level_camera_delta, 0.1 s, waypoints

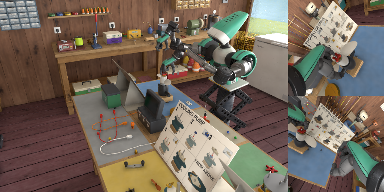R 140 515 1767, 1 100 0, -91 1 -41, 25, tips 16 19 107, 17 75 108, 6 44 74, -10 40 66, -21 39 59. L 164 617 1546, 1 100 0, 100 -1 -9, 48, tips 15 -4 124, 12 -91 125, 6 -44 75, -10 -40 66, -21 -39 59. Base. Camera 1657, -1 46 89, 100 1 0

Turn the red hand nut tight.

R500500500500500500501t500500500i500501500m500500500r500500500l500500500 L524500519500500500501t500501500i503499499m500500499r500500500l500499499 B500500500
